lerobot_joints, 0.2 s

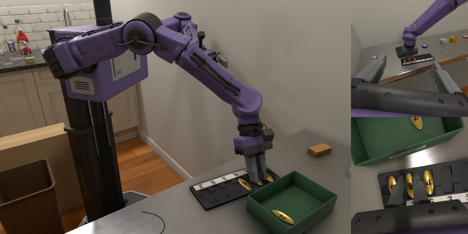R joints 113 -3 11 63 128 49 63, 675 -211 24, 28 -25 -93, -67 -74 0, 18. L joints 130 77 38 143 -48 12 114, 446 85 241, 58 -80 -13, -80 -54 -25, 94. Torso joints 762. Camera 714 -847 501, -37 82 -43, 92 40 -3
{"right_j1.pos": 113.2, "right_j2.pos": -3.4, "right_j3.pos": 11.1, "right_j4.pos": 62.9, "right_j5.pos": 127.9, "right_j6.pos": 49.1, "right_j7.pos": 63.3, "right_grip.pos": 20, "left_j1.pos": 130.2, "left_j2.pos": 77.1, "left_j3.pos": 37.9, "left_j4.pos": 142.6, "left_j5.pos": -48.2, "left_j6.pos": 12.0, "left_j7.pos": 114.2, "left_grip.pos": 100, "t1.pos": 762.5}

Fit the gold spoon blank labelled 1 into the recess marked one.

{"right_j1.pos": 112.8, "right_j2.pos": -3.4, "right_j3.pos": 11.0, "right_j4.pos": 62.7, "right_j5.pos": 127.8, "right_j6.pos": 49.0, "right_j7.pos": 63.5, "right_grip.pos": 30, "left_j1.pos": 130.2, "left_j2.pos": 77.2, "left_j3.pos": 37.9, "left_j4.pos": 142.6, "left_j5.pos": -48.1, "left_j6.pos": 12.0, "left_j7.pos": 114.2, "left_grip.pos": 100, "t1.pos": 762.5}
